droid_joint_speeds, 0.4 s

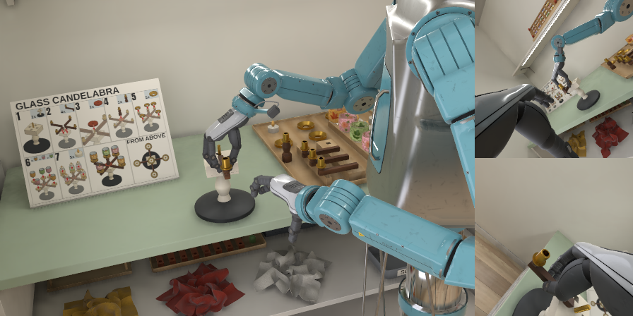R joints 26 22 -32 107 26 -73 14, 481 -108 161, 3 8 -100, 90 43 6, 8, tips 16 34 124, 20 57 125, 4 56 125. L joints -24 29 -13 133 45 -32 -28, 325 114 173, 39 -37 -84, -62 57 -54, 96, tips 15 12 123, 21 -106 124, 4 -106 125. Torso joints 418. Base. Camera 171 1050 763, 21 -87 -44, -98 -19 -8

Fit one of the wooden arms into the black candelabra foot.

[0.01, -0.01, -0.03, -0.02, -0.05, -0.01, 0.00, 1.00, -0.004, -0.008, 0.005, 0.000, 0.006, 0.002, -0.001, 0.004, 0.001, 0.00, 0.00, 0.00, 0.00, 0.00, 0.00, 0.00, 0.00, 0.000, 0.000, 0.000, 0.000, 0.000, 0.000, 0.000, 0.000, 0.000, 0.000, 0.000, 0.000, 0.000]
